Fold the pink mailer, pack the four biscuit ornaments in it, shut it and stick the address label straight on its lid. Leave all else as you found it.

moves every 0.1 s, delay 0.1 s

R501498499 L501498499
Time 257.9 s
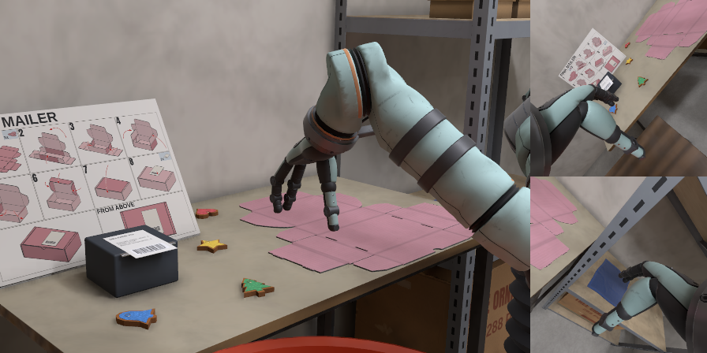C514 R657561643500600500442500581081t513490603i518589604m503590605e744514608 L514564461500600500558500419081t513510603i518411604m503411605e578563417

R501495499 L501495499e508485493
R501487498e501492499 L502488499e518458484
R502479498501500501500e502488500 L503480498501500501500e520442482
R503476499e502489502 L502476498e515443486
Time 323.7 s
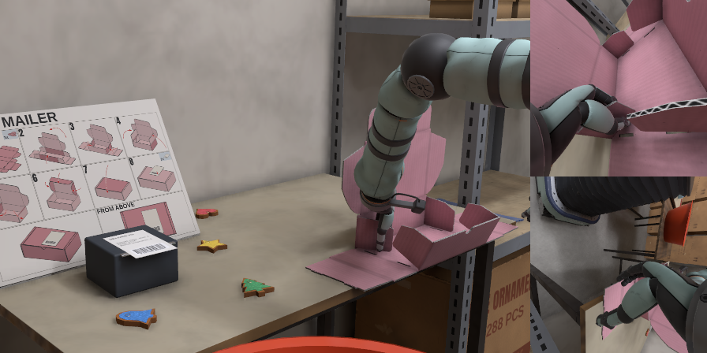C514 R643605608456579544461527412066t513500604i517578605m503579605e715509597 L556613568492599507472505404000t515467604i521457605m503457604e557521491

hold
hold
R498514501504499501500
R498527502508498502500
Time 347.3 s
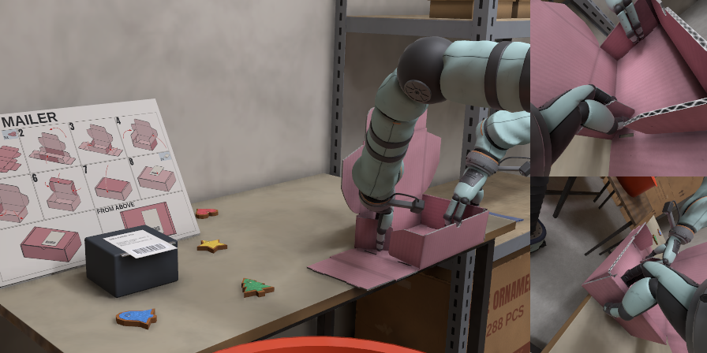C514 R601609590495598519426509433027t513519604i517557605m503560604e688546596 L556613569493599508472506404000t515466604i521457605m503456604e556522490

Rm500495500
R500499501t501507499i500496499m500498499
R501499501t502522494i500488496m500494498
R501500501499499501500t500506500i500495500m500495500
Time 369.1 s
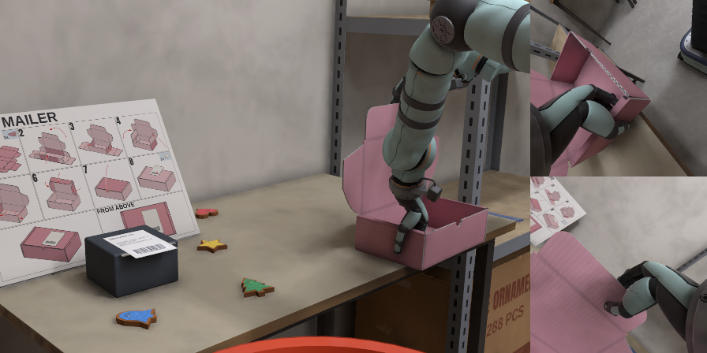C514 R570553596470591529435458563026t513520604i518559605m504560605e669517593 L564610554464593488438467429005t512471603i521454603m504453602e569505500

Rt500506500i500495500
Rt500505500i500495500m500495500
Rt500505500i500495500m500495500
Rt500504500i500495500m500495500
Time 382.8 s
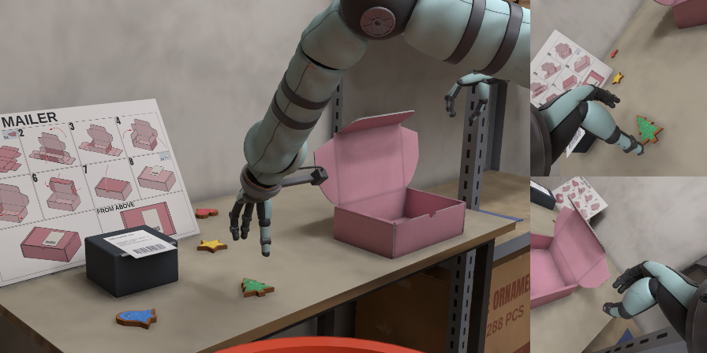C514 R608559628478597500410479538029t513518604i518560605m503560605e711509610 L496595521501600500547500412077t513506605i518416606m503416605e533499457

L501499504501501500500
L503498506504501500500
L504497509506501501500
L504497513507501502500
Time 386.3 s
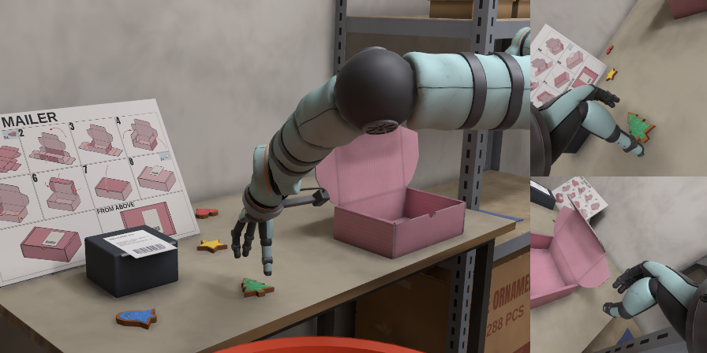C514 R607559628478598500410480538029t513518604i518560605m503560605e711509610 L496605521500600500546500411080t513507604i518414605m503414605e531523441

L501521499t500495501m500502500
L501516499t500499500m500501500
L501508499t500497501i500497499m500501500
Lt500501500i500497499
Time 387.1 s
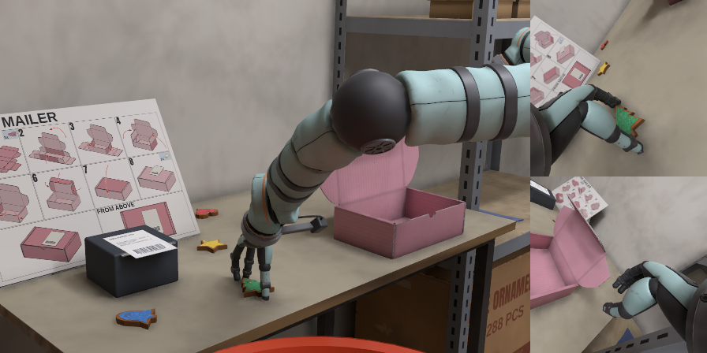C514 R607559628478598500410480538029t513518604i518560605m503560605e711509610 L496614521500600501546501411074t513504605i518419607m503416605e530529444

Lt500489500i500507499m500513501
Lt500489500i500509499m500512500
Lt500496500i500509500m500507500
Lt500498500i500499500m501500500
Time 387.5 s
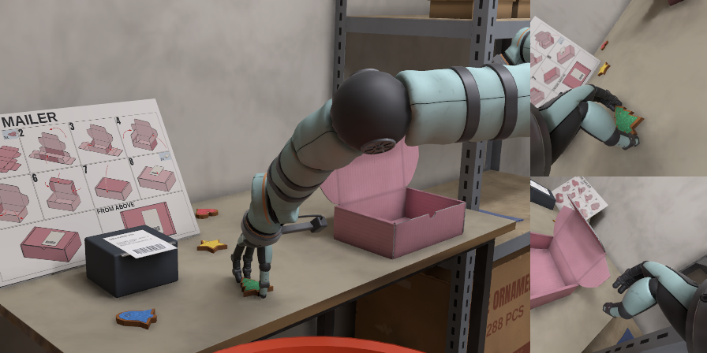C514 R607559628478598500410480538029t513518604i518560605m503560605e711509610 L496614521500600501546501411056t513495605i518427605m503426605e530529444

Lt500493500i499500500m501500500
Lt500488500i499503500m501501500
Li499505500m500503500
Lt500488500i499507500m500505500
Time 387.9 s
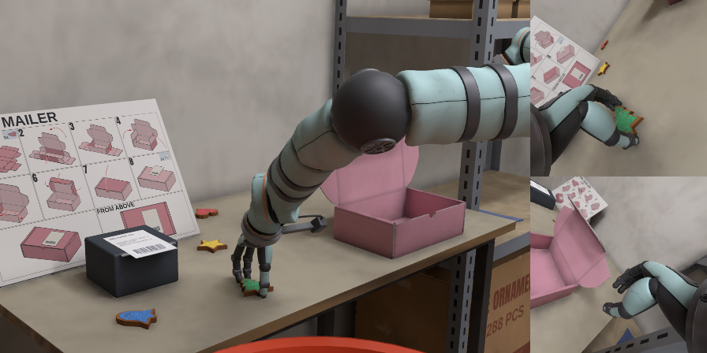C514 R607559628478598500410479538029t513518604i518560605m503560605e711509610 L496614521500600501546501411056t513494605i518426605m503425605e530529444

L501501500
Lm501506500
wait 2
L503480502
L507460506
L518461517
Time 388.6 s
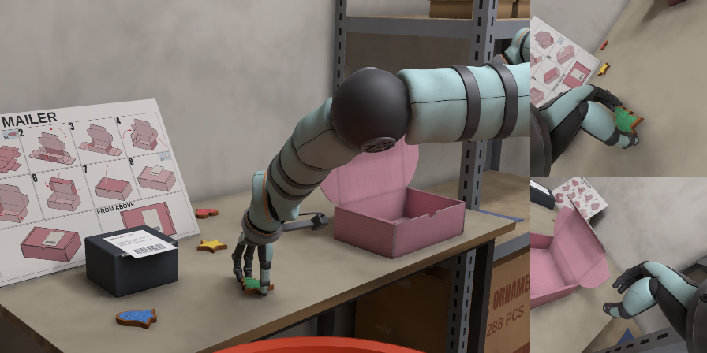C514 R607560628478598500410480538029t513518604i518560605m503560605e711509610 L496611522500600500546500411055t513494605i518427605m503426605e530527443

L528473529500499500500
L533482535
L534487537500499500500
L534489537e496502529
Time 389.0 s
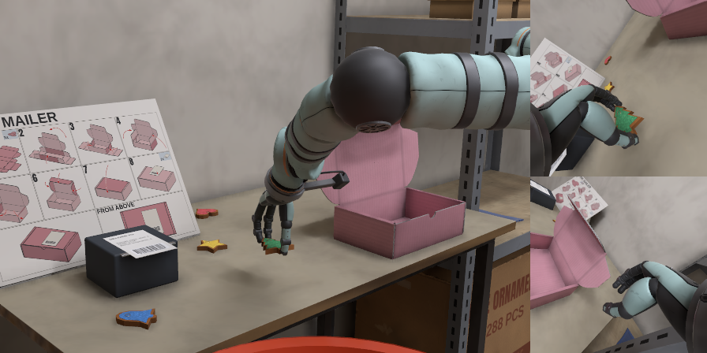C514 R607559628478598500410480538029t513518604i518560605m503560605e711509610 L507598533500600500547500412055t513494605i518427605m503426605e530523446

L534489537500499499500
L534489537
L534489537500499500500
L534489537
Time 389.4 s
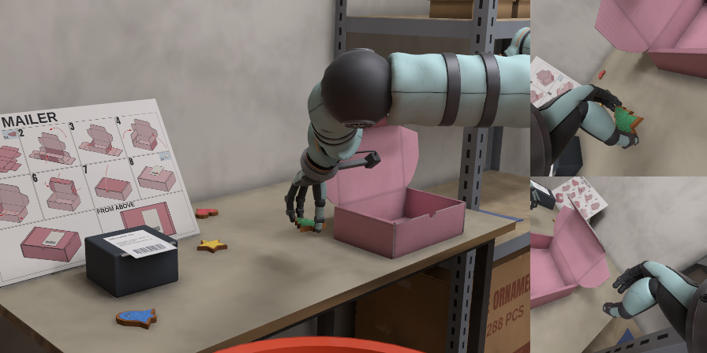C514 R607559628478598500410480538029t513518604i518560605m503560605e711509610 L520595548501600500548500412055t513494605i518427605m503426605e528524459

L535490536500499500500
L536491535501498500500
L538492533e509501541
L540495530500499501500
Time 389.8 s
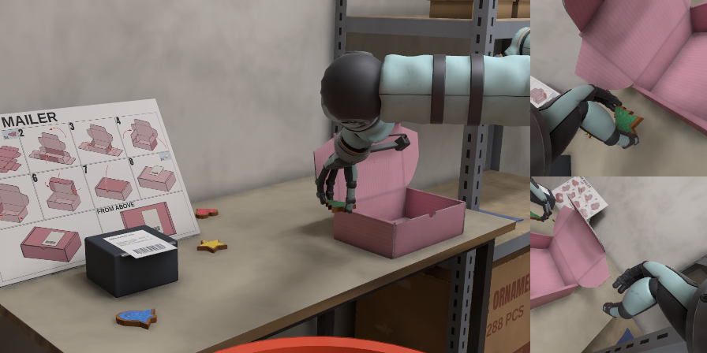C514 R607559629478598500410480538029t513518604i518560605m503560605e711509610 L537590566501600500550500413055t513494605i518427605m503426605e530526476

L541497529
L542498528500499500500
L543499527
L543499527501499500500
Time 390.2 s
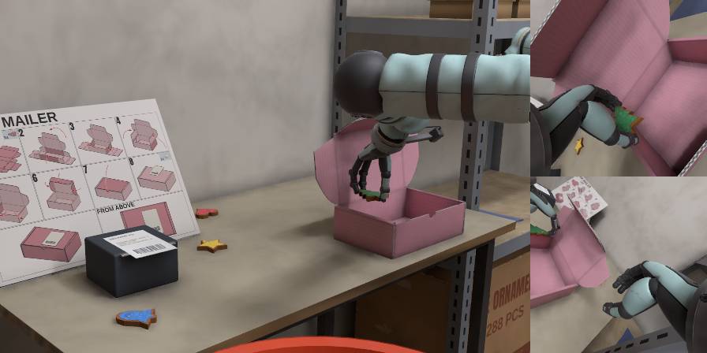C514 R607559629478598500410480538029t513518604i518560605m503560605e711509610 L552589578500600500551500414055t513494605i518427605m503426605e536527494

L542499527501499500500
L542499527501499500500e529502537
L541502526e532503535
L536513522
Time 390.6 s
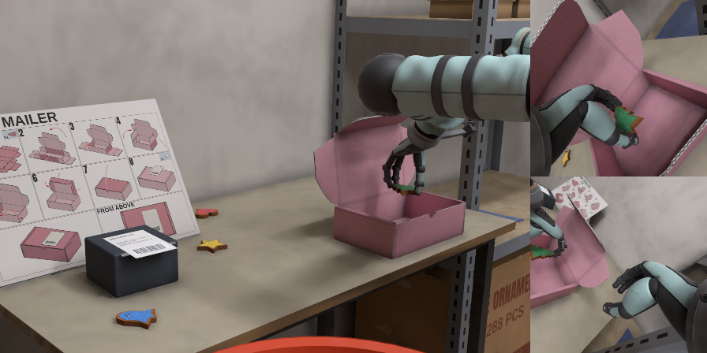C514 R607559629478598500410480538029t513518604i518560605m503560605e711509610 L574590593500600500553500415055t513494605i518427605m503426605e548529510

L528526517
L515538509
L505542502
L500528498
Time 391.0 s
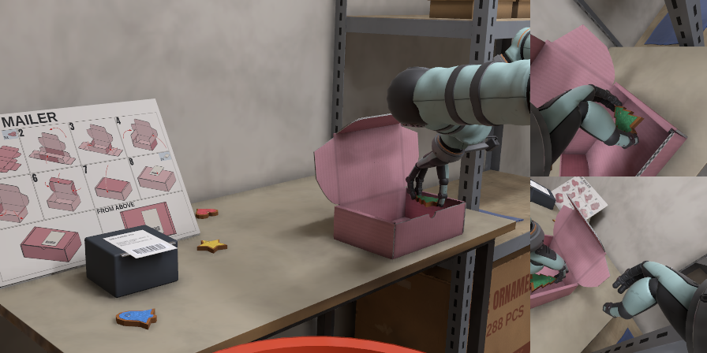C514 R608559629478598500410479538029t513518604i518560605m503560605e711509610 L586598601500600500553500415055t513494605i518427605m503426605e559537520

hold
hold
hold
hold
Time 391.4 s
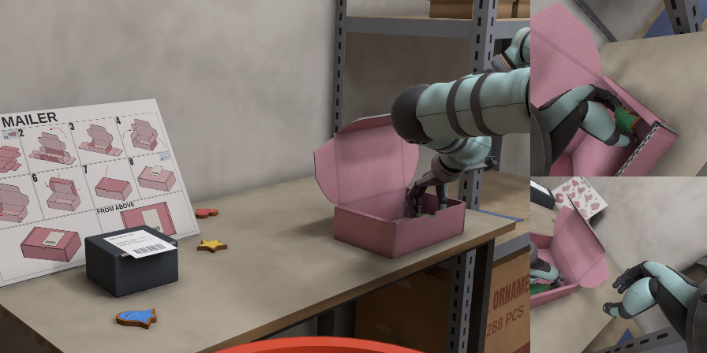C514 R607559629478598500410480538029t513518604i518560605m503560605e711509610 L586608601500600500553500415055t513494605i518427605m503426605e561542520

hold
L499499498
L498499497
hold
hold
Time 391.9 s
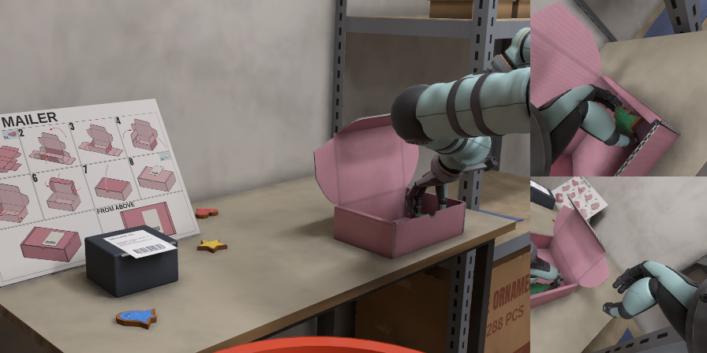C514 R608559629478598500410480538029t513518604i518560605m503560605e711509610 L586609601500600500553500415055t513494605i518427605m503426605e561542520

hold
L500499499
L500502499
L500504499
L500504498
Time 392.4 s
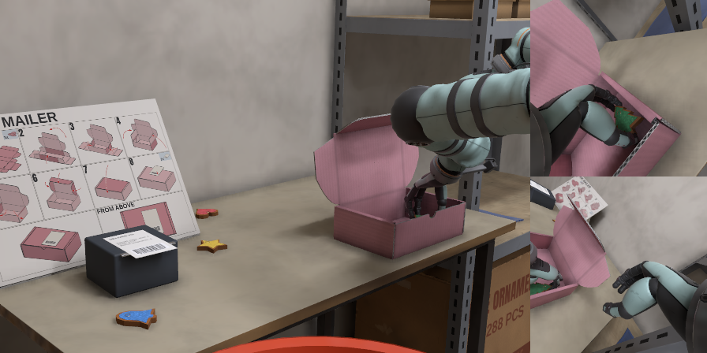C514 R608559629478598500410480538029t513518604i518560605m503560605e711509610 L586610601500600500553500415055t513494605i518427605m503426605e561542520

L500503498
L500503499
L500504499
L500503498t501494500i500503500m501502500
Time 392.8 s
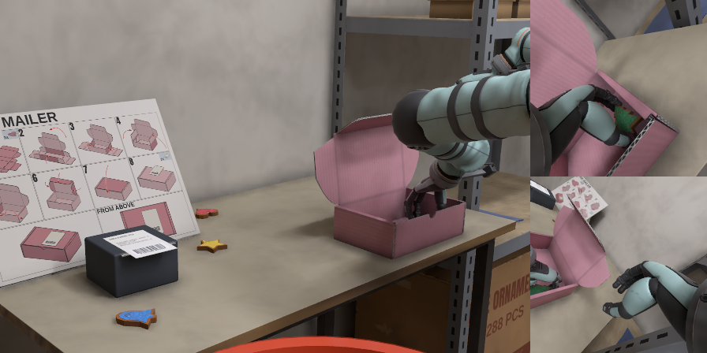C514 R608559629478598500410480538029t513518604i518560605m503560605e711509610 L586612601500600500553500415055t513494605i518427605m503426605e561544520

Lt500501500i500501500m500501500
Li500499500m500499500
Lt500501500i500498500m500498500
Lt500501500i500497500m500497500
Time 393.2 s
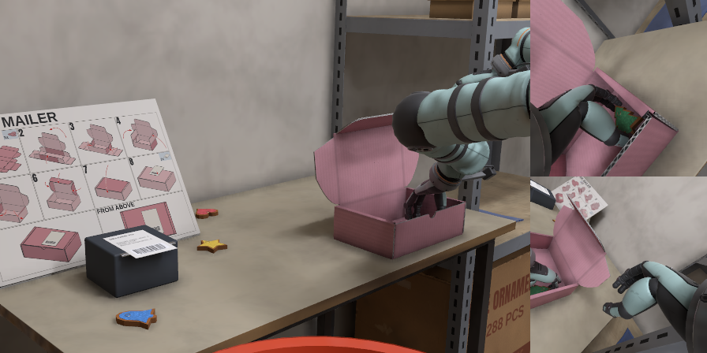C514 R608559629478598500410480538029t513518604i518560605m503560605e711509610 L586613601500600501553500415058t513496605i518426605m503425606e561544519

Lt500502500i500497500m500497500
Lt500503500i499497500m500496500
Lt500503500m500498500
hold
Lt500502500i500499500m501500500
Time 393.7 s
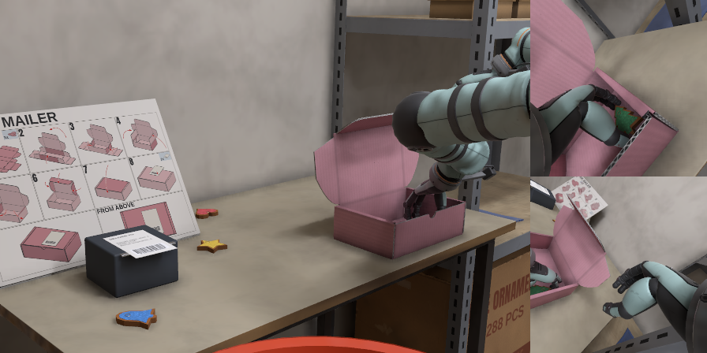C514 R608559629478598500410480538029t513518604i518560605m503560605e711509610 L586613601500600500553500415064t513498605i518422605m503421606e561544519

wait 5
L501498499
hold
hold
hold
L500475498e496483502
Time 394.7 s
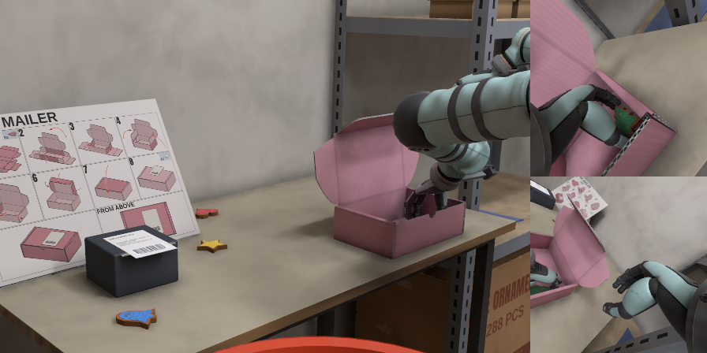C514 R608559629478598500410480538029t513518604i518560605m503560605e711509610 L586613601500600500553500415067t513500605i518421606m504421606e562544520

L499453497e490469501
L493448493
L485453486
L474469476499499500500
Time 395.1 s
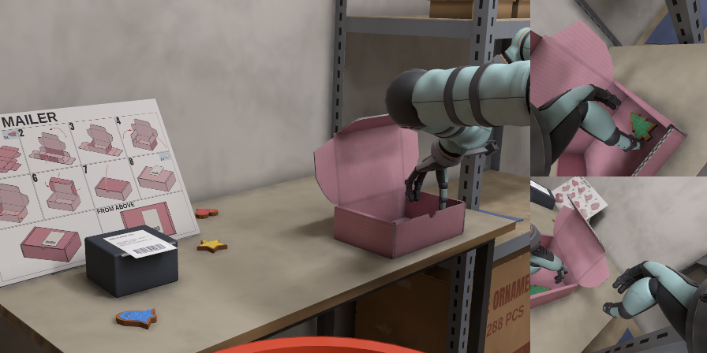C514 R608559629478597500410480538029t513518604i518560605m503560605e711509610 L585598600500600501553501415067t513500605i518421606m504421606e557534519

L463486468
L459495464499498500500
L458498463499497500500
L458498463500497500500
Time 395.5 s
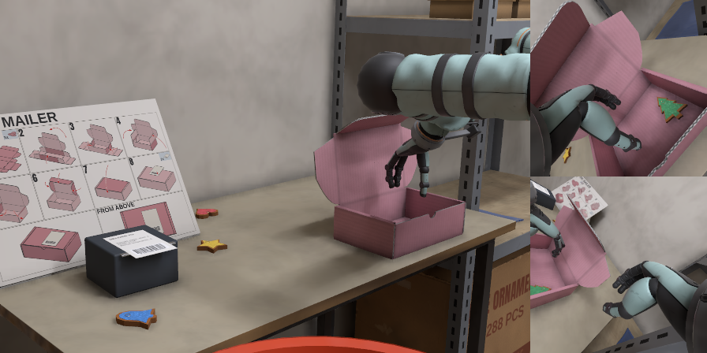C514 R608559629478597500410479538029t513518604i518560605m503560605e711509610 L573590590500600501554501416067t513500605i518421606m504421606e544528506

L459498464500496500500e478493461
L458499464499496500500
L457499467499496500500t500501500
L453501475499496500500t500496500i500502500m500501499
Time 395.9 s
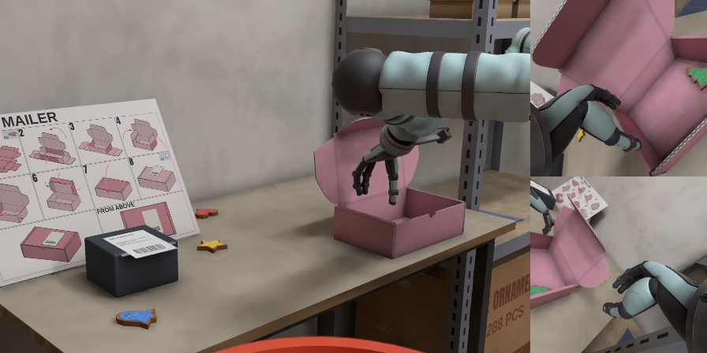C514 R608559629478598500410480538029t513518604i518560605m503560605e711509610 L554589574500600501558501419067t513500605i518421606m504421606e534526488

L450503484499496500500t500499500i500500499m500501500
L448505494500496500500t500497500i500502500m500501500
L448506501500496500500t500502500i500499500m500499500
L448506504500496500500m500499500
